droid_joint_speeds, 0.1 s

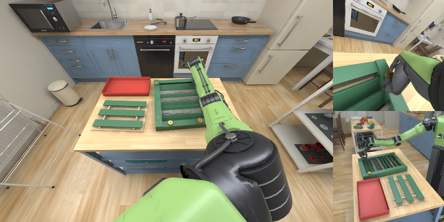R joints 43 42 52 -79 53, 552 -625 52, 0 0 -100, 20 -98 0, 9, tips 18 31 106, 18 65 108, 6 44 71, -10 41 64. Torso joints 686. Base. Head -35 52. Camera 112 -43 585, 51 -35 -79, -57 -82 0

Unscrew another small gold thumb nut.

[0.00, 0.00, 0.01, -0.01, 0.00, 1.00, -0.013, 0.007, 0.001, 0.017, -0.004, 0.001, 0.000, 0.000, 0.000, 0.000, 0.000, 0.000, 0.000, 0.000, 0.000, 0.00, 0.00, 0.00]
